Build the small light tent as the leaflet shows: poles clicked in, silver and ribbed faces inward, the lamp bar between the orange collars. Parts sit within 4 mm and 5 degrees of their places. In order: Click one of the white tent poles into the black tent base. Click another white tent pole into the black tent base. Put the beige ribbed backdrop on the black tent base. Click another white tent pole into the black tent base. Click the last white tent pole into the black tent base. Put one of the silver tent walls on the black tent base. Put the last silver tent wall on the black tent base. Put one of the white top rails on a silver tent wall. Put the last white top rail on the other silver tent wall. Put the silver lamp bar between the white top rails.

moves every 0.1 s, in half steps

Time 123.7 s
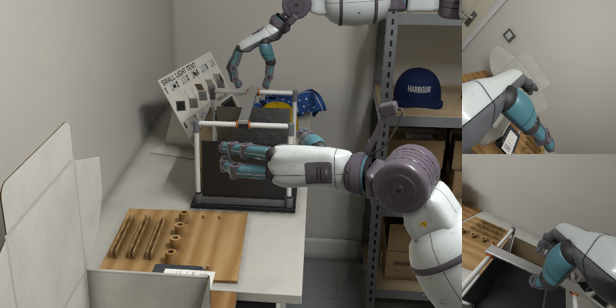C523 R514642724497599486401499514059t521518653i534597654m509598654e653584719 L513609515459510591591495541119t521513652i530370654m506370654e631691450

R555430437
R559440432
R557446436e556488499
R545456447e546490498
R531470463e529496499
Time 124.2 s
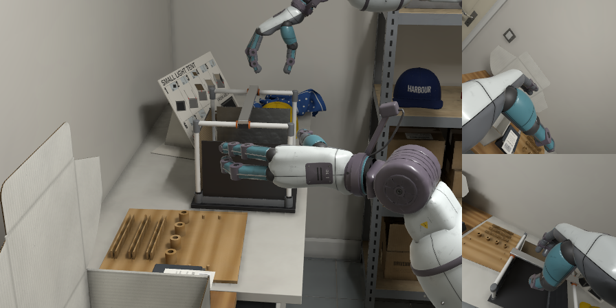C523 R527628709497599486401498514060t521518653i534598654m509598654e668579719 L514609515459510591591495541119t521513652i530370654m506370654e631691450

R516486481
hold
hold
hold
hold
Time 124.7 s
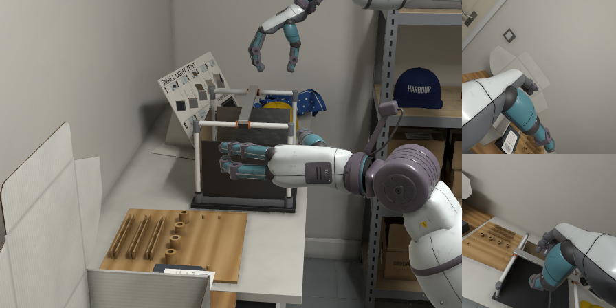C523 R528627708497599486401499514060t521518653i534598654m509598654e670579719 L513609515459510591591495541119t521513652i530370654m506370654e631691450

hold
hold
hold
hold
hold
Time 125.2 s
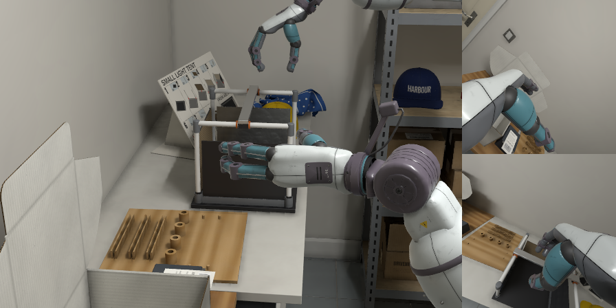C523 R529627708497599485401499514060t521518653i534598654m509598654e670579719 L513609515459510591591495541119t521513652i530370654m506370654e631691450

hold
hold
hold
hold
hold
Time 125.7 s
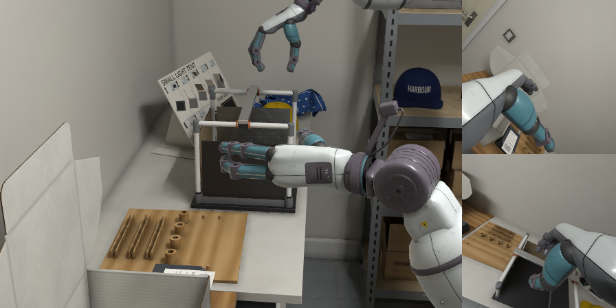C523 R529627708497599485401499514060t521518653i534598654m509598654e670579719 L513609515459510591591495541119t521513652i530370654m506370654e631691450

done
